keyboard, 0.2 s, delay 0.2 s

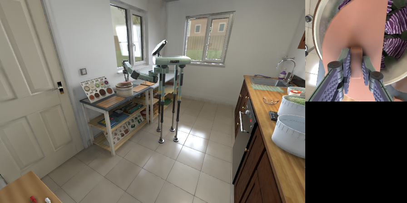R -379 467 1827, 0 100 1, -97 -1 26, 18. Base. Camera 1467, 0 41 91, 100 1 0

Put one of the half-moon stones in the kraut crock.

> a1 s4 e2 x17
